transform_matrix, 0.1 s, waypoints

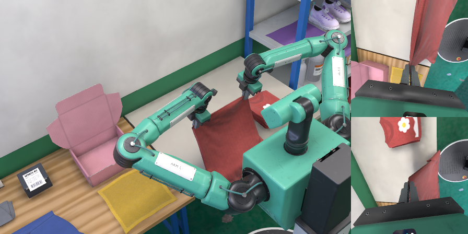R 478 -158 1074, 23 0 -97, -97 -1 -23, 4. L 477 122 1073, 23 0 -97, -97 0 -23, 3. Base. Camera -503 780 2243, 63 -36 -69, -57 -82 -9
right matrix: 0.008 -0.972 0.234 0.478 -1.000 -0.008 0.001 -0.158 0.001 -0.234 -0.972 1.074; gripper: 0.004
left matrix: 0.003 -0.974 0.226 0.477 -1.000 -0.002 0.003 0.122 -0.002 -0.226 -0.974 1.073; gripper: 0.003
base: 0.000 0.000 0.000

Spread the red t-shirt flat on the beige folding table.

right matrix: 0.007 -0.964 0.268 0.519 -1.000 -0.007 0.001 -0.165 0.001 -0.268 -0.964 1.047; gripper: 0.000
left matrix: 0.003 -0.967 0.256 0.518 -1.000 -0.003 0.000 0.115 0.000 -0.256 -0.967 1.046; gripper: 0.001
